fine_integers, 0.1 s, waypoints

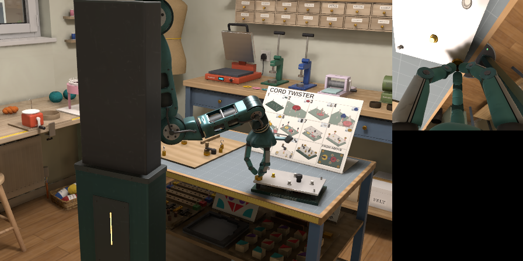R 296 -285 77, -1 0 -100, -97 25 1, 7, tips 0 -12 153, 10 6 153, -10 6 153. Base. Camera -1104 -643 651, 88 37 -29, 40 -92 2
29574,-28462,7676,19197,-24777,-107,664,0,-1184,15304,977,564,15283,-1017,587,15301,0,0,0

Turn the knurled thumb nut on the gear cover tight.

29562,-28620,6712,26808,-16172,-86,553,0,-1084,15304,968,586,15244,-924,560,15253,29,0,-7
